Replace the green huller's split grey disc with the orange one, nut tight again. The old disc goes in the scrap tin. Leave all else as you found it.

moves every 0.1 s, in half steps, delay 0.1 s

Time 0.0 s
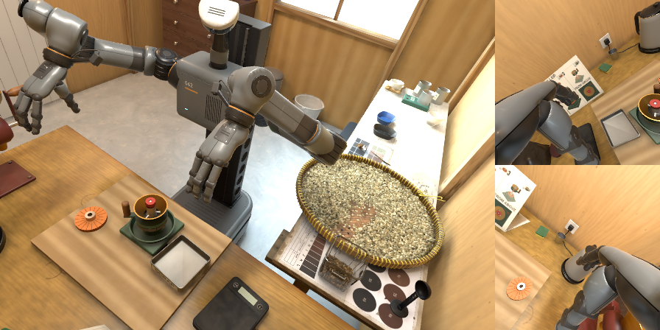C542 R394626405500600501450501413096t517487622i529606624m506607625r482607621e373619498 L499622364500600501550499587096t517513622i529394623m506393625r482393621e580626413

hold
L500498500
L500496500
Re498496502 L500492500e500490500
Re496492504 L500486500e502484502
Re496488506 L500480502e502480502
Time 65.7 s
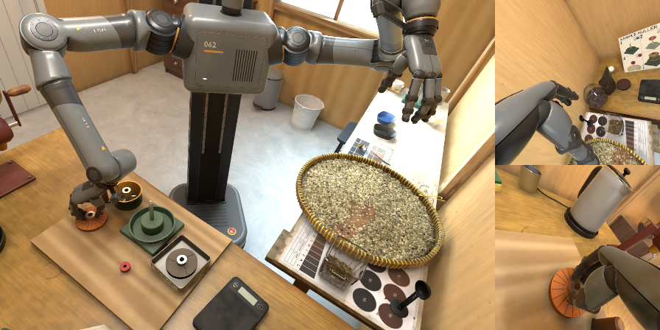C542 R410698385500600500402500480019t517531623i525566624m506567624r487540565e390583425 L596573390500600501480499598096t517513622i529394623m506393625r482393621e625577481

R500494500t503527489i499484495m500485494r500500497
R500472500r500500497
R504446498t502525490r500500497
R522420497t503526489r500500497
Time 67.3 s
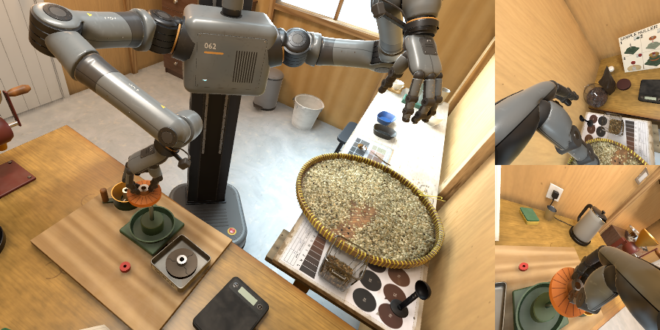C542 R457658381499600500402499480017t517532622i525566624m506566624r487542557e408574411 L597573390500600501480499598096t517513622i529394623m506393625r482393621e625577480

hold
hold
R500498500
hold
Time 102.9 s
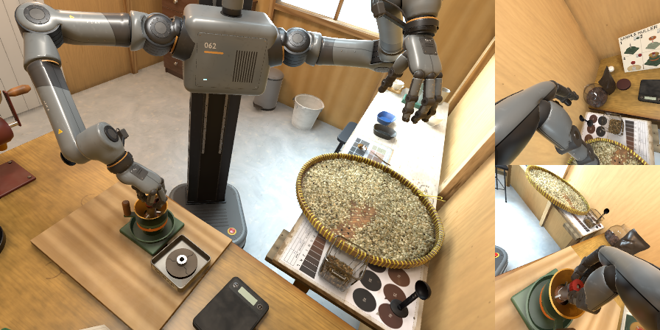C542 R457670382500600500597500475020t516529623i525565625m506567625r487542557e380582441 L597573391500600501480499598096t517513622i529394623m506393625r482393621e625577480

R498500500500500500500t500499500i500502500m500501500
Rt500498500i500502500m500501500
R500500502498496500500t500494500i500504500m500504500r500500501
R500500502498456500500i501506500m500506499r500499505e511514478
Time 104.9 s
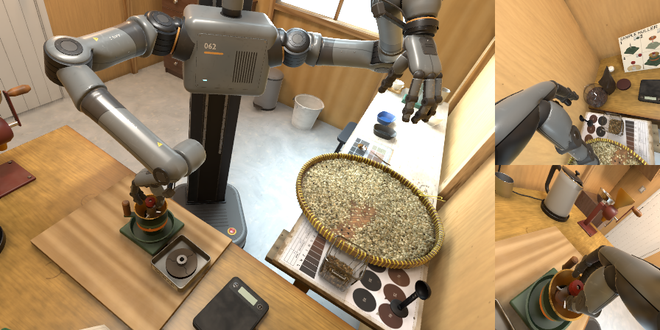C542 R457670381501600500400501505034t516522623i526572625m506572624r487540566e409584409 L597573390500600501480499598096t517513622i529394623m506393625r482393621e625577480

R502498504498378500500
R502500504498380500500
R502500504498380500500
R502500504500380500500
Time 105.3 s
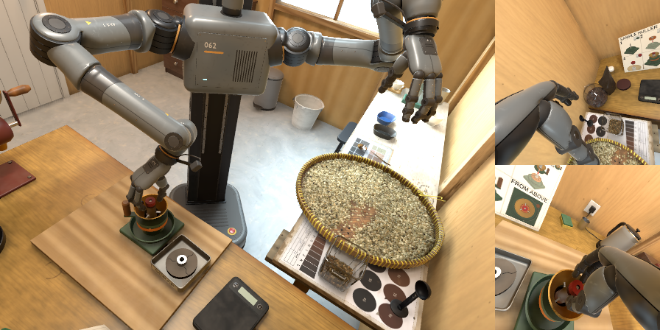C542 R458670381500600500434500425034t516522623i526572625m506572624r487540566e398575418 L596573390500600501480499598096t517513622i529394623m506393625r482393621e625577481

R500500506500380500500t500501500i500497500m500498500
R498500506498388498500t500507500i499495500m500492500
R498498506500400498500t500509500i499495500m500493500e458472571
R498498504500420498500t500504500i499494500
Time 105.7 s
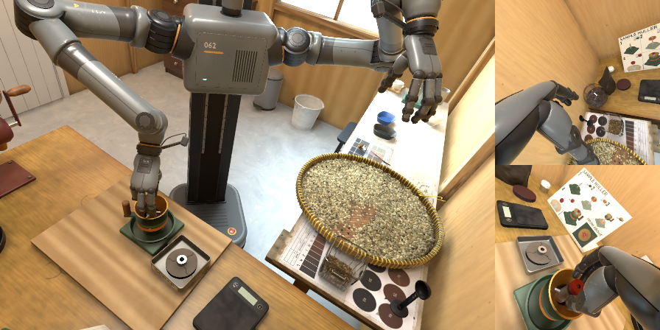C542 R458670382499600500513500401026t516525623i526569625m506568625r487540566e386569434 L596573390500600501481499598096t517513622i529394623m506393625r482393621e625577480

R500498502500458496500t500503501i499494500m500500499
R500498502500488498500t501500500i500498499m500497499
Rt502513496i499492497m500492497r500500498
R500500502t503524491i499487495m500486495r500500497
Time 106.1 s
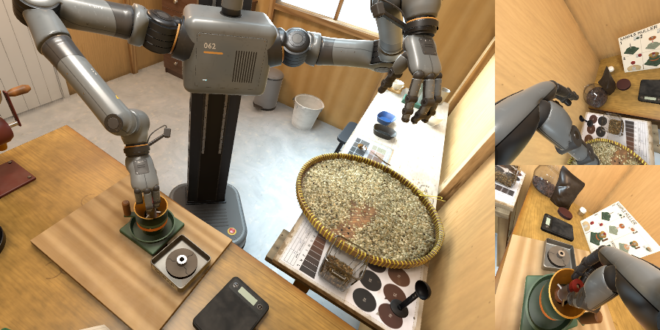C542 R458670382499600500540500408022t517529624i525567625m506568625r487540566e385568437 L596573390500600501481499598096t517513622i529394623m506393625r482393621e625577480

R500500502500518498500t503529488i499484495m500483493
R502500500502556498500r500500497
R504500498502592500500i499484495m500483493r500500497
R502500496500612500500r500500497
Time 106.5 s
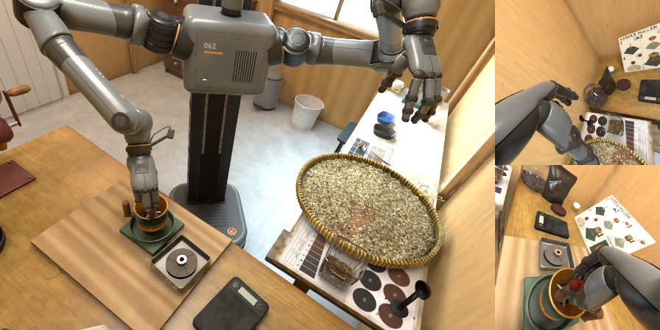C542 R458670382500600501515501401018t516531623i525565624m506567625r487540563e388570431 L596573390500600501480499598096t517513622i529394623m506393625r482393621e625577480

R502500496500620500500r500500497
R500500496500624502500
R500500496502624502500t505528488r500501497e576538424
R498500496502624502500e572530438
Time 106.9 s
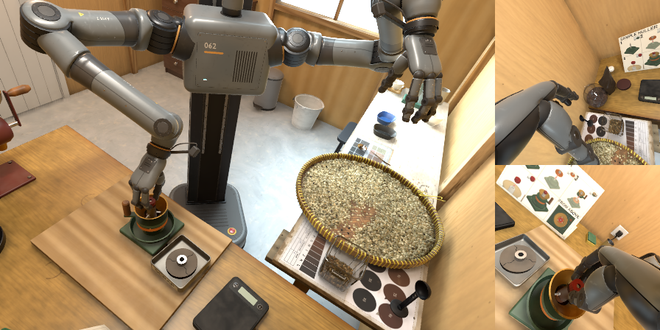C542 R458670381501600500434501425018t515531623i525565624m506566624r487540559e402578415 L597573390500600501480499598096t517513622i529394623m506393625r482393621e625577480

R498498496500622502500
R498500498500622502500r500501499
R496500498500622500500
R496500498502622500500
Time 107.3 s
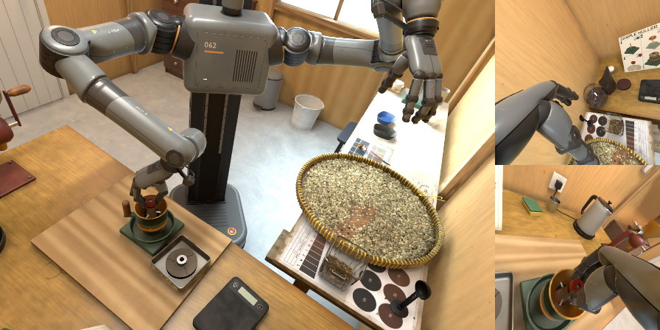C542 R458670381500600500400500505018t516531623i525564624m506566624r487541557e411586408 L597573390500600501480499598096t517513622i529394623m506393625r482393621e625577481

R496500500502620500500
R496500502500620500500
R496500502500620500500
R496500504500620498500
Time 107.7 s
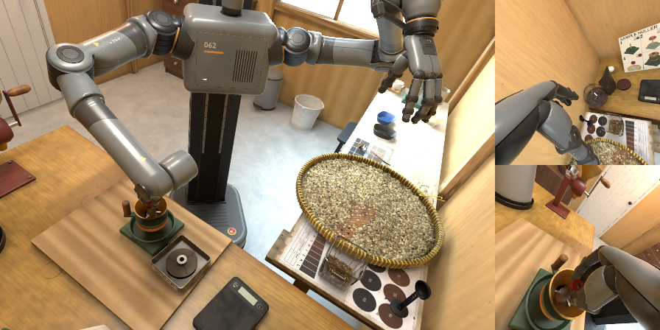C542 R457670380500600500442500581018t516531623i525564624m506566624r487542557e410594409 L596573390500600501481499598096t517513622i529394623m506393625r482393621e625577481

R496500504500620498500e453508531
R496500504500620500500
R496500504500620500500e434506556
R498500506500620498500
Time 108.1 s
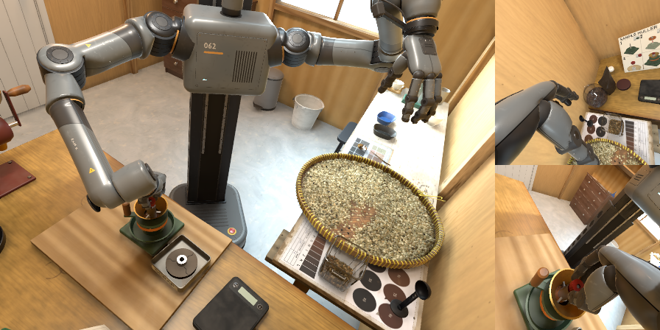C542 R457670381499600500527500596018t516530623i525564624m506566624r487542557e398595418 L596573390500600501481499598096t517513622i529394623m506393625r482393621e625577480

R498500506500620498500
R500500504500620498500
R500500504500620498500
R500500504498620500500
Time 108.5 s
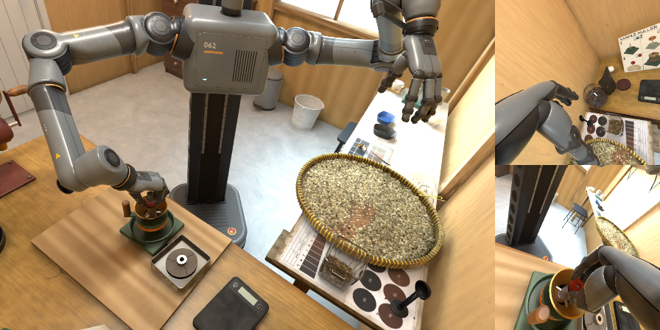C542 R457670382500600501592500539018t516530623i525564624m506566624r487542557e384590433 L596573390500600501481499598096t517513622i529394623m506393625r482393621e625577481

R502498504498612500500t504522492i499489497m500488495r500501500
R500498502498570498500t501508498i500496499m500496499
R500498502498526498500t500499500i500501500m500501500r500499500
Rt500498500r500499500
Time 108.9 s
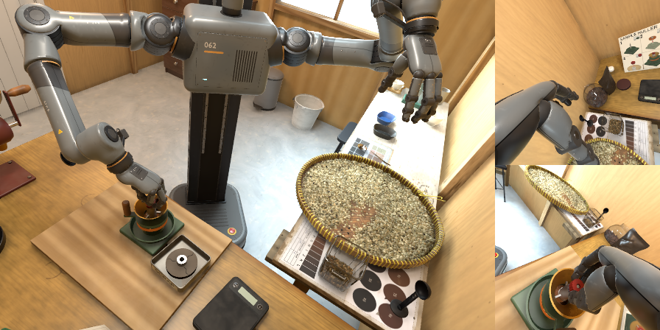C542 R457670382500600500597500476020t516530623i525565625m506567625r486543557e380583442 L597573391500600501480499598096t517513622i529394623m506393625r482393621e625577481

R500500500500502500500t500498500i500501500m500501500
Rt500498500i500502500m500501500
R500500502498492500500t500494500i501505500m500505500r500500502
R500500502498450500500i501506499m500506499r500499505
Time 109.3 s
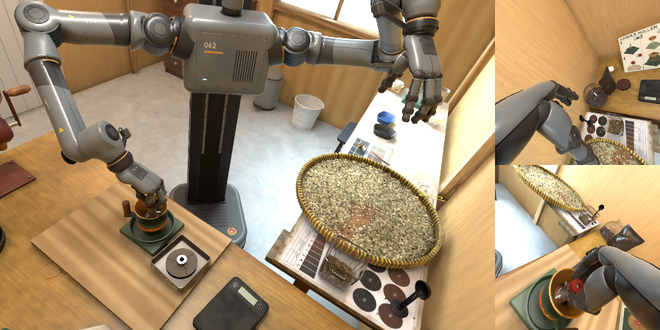C542 R457670382500600500597500475025t516527623i525568625m506569625r487542557e380583442 L596573390500600501480499598096t517513622i529394623m506393625r482393621e625577481

R500502500500406500500t501495501i500504500m500503500r500499505
R500500496500384500500i500501500r500499506e542548427
R500500496500378502500m500499500r500500505
R500500498500376502500r500500504
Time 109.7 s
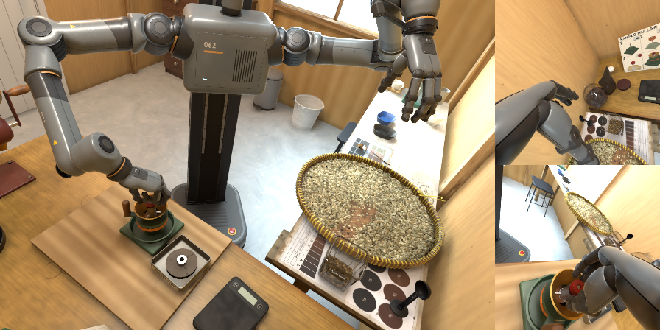C542 R457670382501600499591500540035t517521624i526572624m506573625r487540564e387592429 L596573390500600501481499598096t517513622i529394623m506393625r482393621e625577481

R500500500500376502500
R500500498500378502500
R500500496498378502500
R502500498498378502500
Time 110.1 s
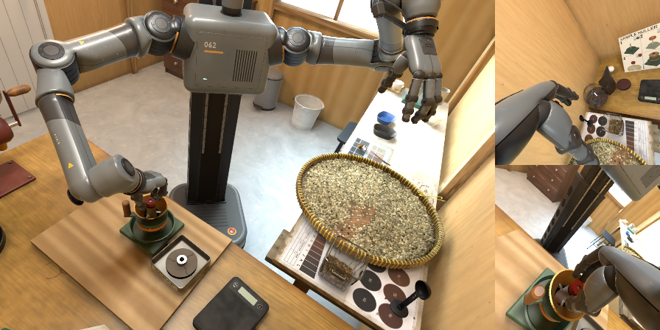C542 R457670382501600500525500597035t517521624i526572624m506573625r487540566e401597416 L596573390500600501480499598096t517513622i529394623m506393625r482393621e625577481

R502498498498376504500
R502498498498376504500
R504498498498378502500e535458473
R504498498500378502500
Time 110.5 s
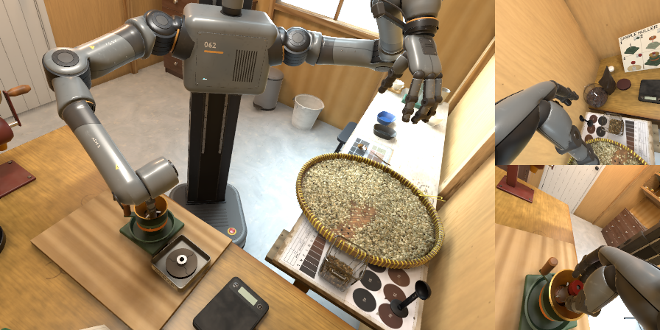C542 R457670381501600500440501580035t517521624i526572624m506573625r487540566e410592409 L597573390500600501480499598096t517513622i529394623m506393625r482393621e625577481

R502496498498378504500e514454490
R502498500498378502500
R502498500498378500500
R502500502498378502500
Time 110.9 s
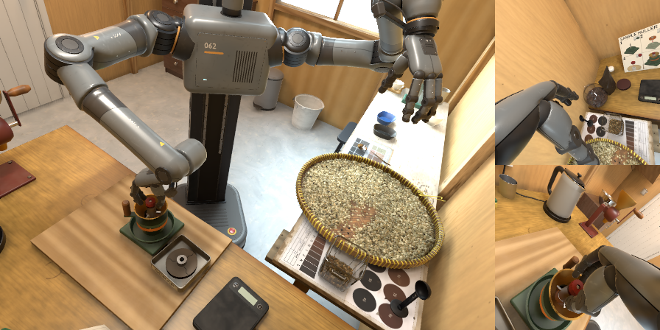C542 R458670380501600500400501502035t517521624i526572624m506573625r487540566e410583409 L597573390500600501480499598096t517513622i529394623m506393625r482393621e625577480

R502500504498380502500
R502500504500380500500
R500498504500380500500
R500498504498380500500
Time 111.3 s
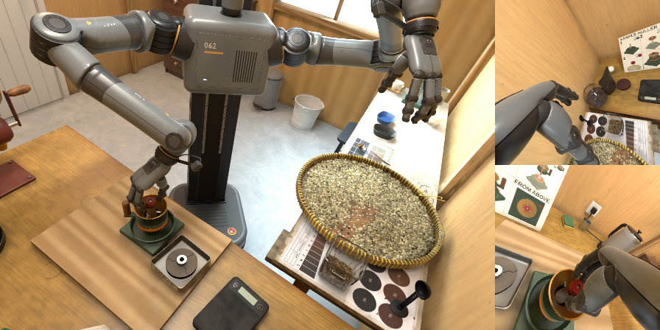C542 R458670381500600501436500423035t517521624i526572624m506573625r487540566e398575418 L597573390500600501481499598096t517513622i529394623m506393625r482393621e625577480

R500500504498382498500t500504500i500498500m500497500
R498500506500390498500t500506500i499492500m500492500
R498498506500400498500t500506500i499491500m500493500
R498498504498424498500t500506500i500495500m500495500e479480545
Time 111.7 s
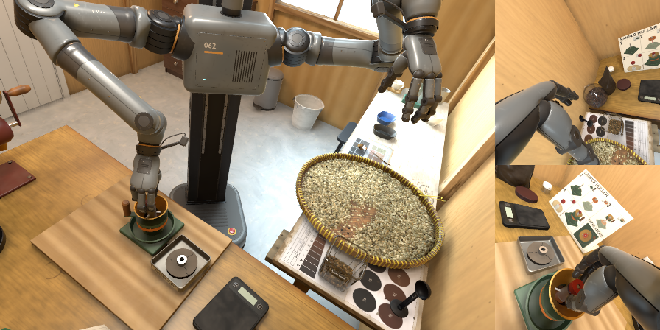C542 R458670382499600501515501401026t517525624i525568625m506568625r487540566e386569434 L596573390500600501481499598096t517513622i529394623m506393625r482393621e625577480

R500498502498462498500t500505500i500501500m500501500
Rt500502499i500497499m500497499
R500500502502500498500t501513496i499491498m500492497r500500498
Rt503522492i499486496m500486495r500500497
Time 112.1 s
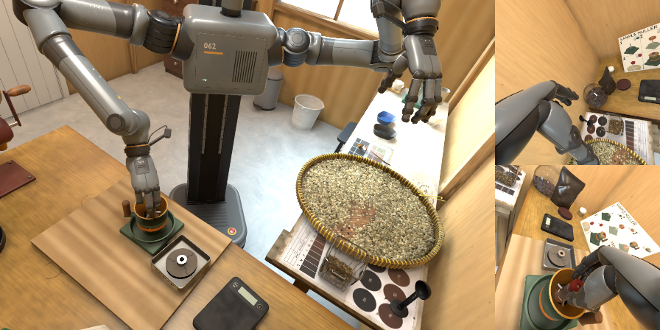C542 R458670382499600499540500408022t517529624i525566625m506568625r487540566e385568437 L596573390500600501480499598096t517513622i529394623m506393625r482393621e625577480

Rt503524491i499486496m500485494
R500500502502520500500t504527489i499484495m500484493r500500497
R502500500502560500500t504528488i499484494m500483492r500500497
R502500498500594500500
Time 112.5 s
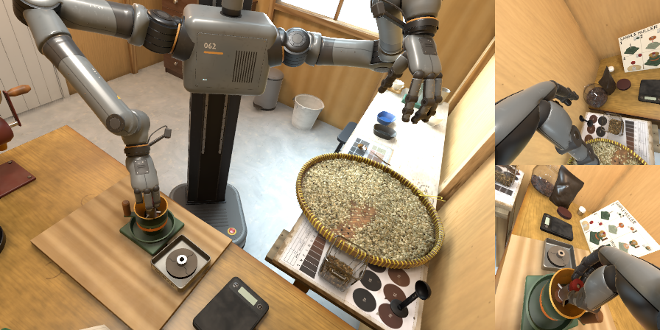C542 R458670382500600500530501405018t517531623i525565625m506567625r487540563e387569434 L596573390500600501480499598096t517513622i529394623m506393625r482393621e625577480

R502500498500612500500m500483493r500500497
R502500496500616500500i499484495
R500500496500618500500
R500498496502618502500m500485493r500501498
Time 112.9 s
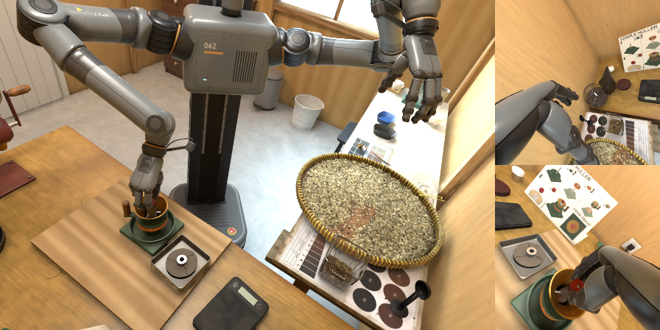C542 R458670381501600500452500412018t517530623i525564624m506566624r487540559e398575418 L596573390500600501480499598096t517513622i529394623m506393625r482393621e625577480

R500498496502618502500
R498500496502618502500
R498500498500618500500t504528489i499486495m500486494r500501499e545536469
R498500498500616500500
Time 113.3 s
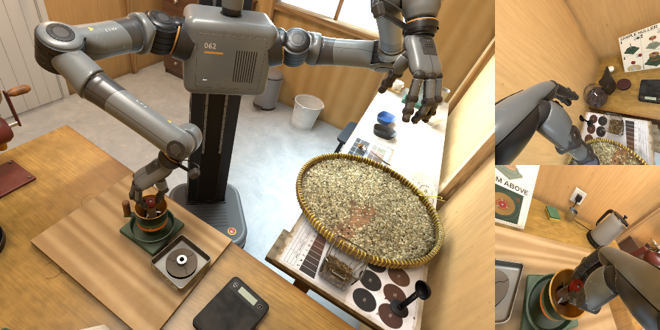C542 R458670381500600500402500479018t516530623i525564624m506566624r487541558e409584409 L596573390500600501480499598096t517513622i529394623m506393625r482393621e625577480

R496500500502616500500
R496500500502616500500
R496500502502616500500t504527489r500501499
R496500502500614500500
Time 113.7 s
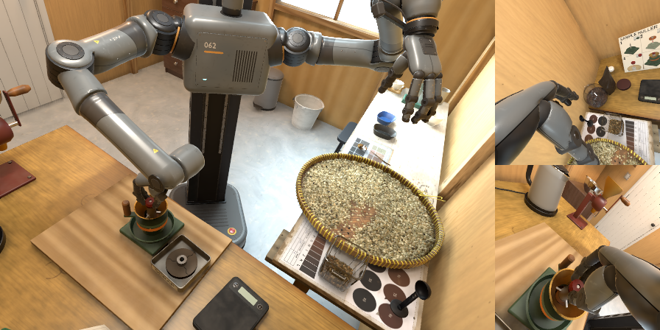C542 R457670380500600500415500552018t516530623i525564624m506566624r487542557e412590408 L596573390500600501480499598096t517513622i529394623m506393625r482393621e625577481

R496500504500614500500
R496500504500600498500
R498500502500558498500
hold
